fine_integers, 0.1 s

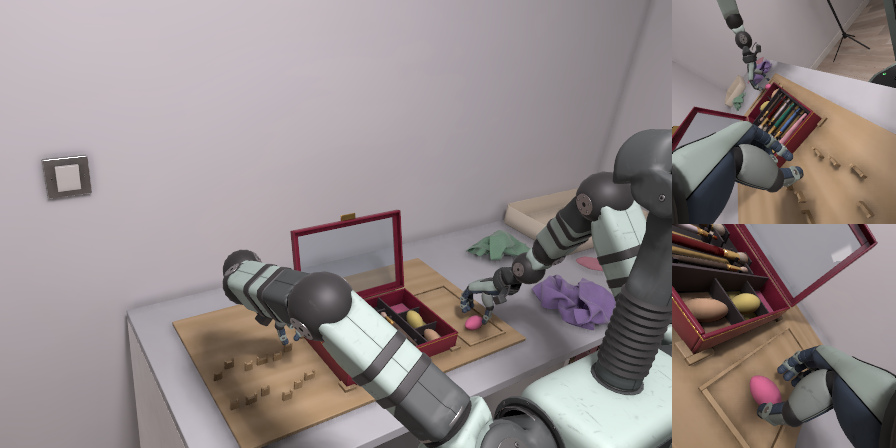R 506 -244 894, -1 -1 -100, 99 11 -1, 44, tips 13 11 105, 18 67 105, 4 68 106, -11 68 102. L 545 246 966, 0 -1 -100, 1 100 -1, 4, tips 13 -27 105, 13 -51 105, 6 -36 62, -8 -34 55. Base. Camera -226 695 1670, 74 -51 -45, -53 -84 8
50575,-24351,89445,20954,23389,-181,4399,1253,1101,10491,1812,6741,10538,357,6779,10560,-1072,6796,10172,54483,24578,96596,-176,-31411,95,413,1316,-2711,10488,1313,-5147,10517,561,-3621,6226,-804,-3379,5507,0,0,0

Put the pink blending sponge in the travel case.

50574,-24363,87672,20940,23379,-177,4510,1264,1016,10491,1809,6789,10538,362,6816,10555,-1069,6843,10173,54502,24563,96591,-177,-31410,100,450,1299,-2689,10440,1305,-5136,10516,558,-3636,6202,-807,-3391,5447,11,-9,0
